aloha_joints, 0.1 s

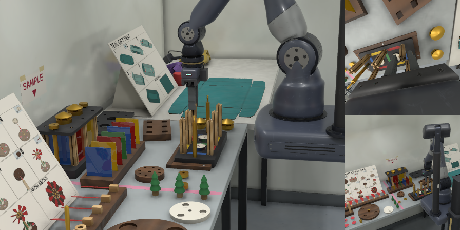R joints 8 26 116 0 38 -8, 374 -42 122, 0 0 -100, 0 -100 0, 30. Torso joints 536. Base. Camera 36 1616 620, 23 -93 -30, -97 -23 -3
[0.134, 0.462, 2.023, 0.002, 0.657, -0.135, 0.28, 0.536, 0.000, 0.000, 0.000]

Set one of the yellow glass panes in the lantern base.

[0.130, 0.394, 2.003, 0.002, 0.746, -0.130, 0.28, 0.536, 0.000, 0.000, 0.000]
